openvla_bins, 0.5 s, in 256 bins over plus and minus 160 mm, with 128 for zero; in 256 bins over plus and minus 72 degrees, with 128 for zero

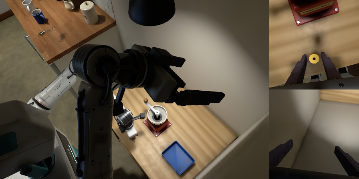R 147 -27 458, 80 5 60, -44 -63 64, 128. L -20 258 1110, 10 51 85, 47 73 -49, 44. Base. Camera 1092, -10 -51 -85

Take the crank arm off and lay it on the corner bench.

128 128 128 128 128 128 255 127 118 113 128 129 130 87 128 128 128
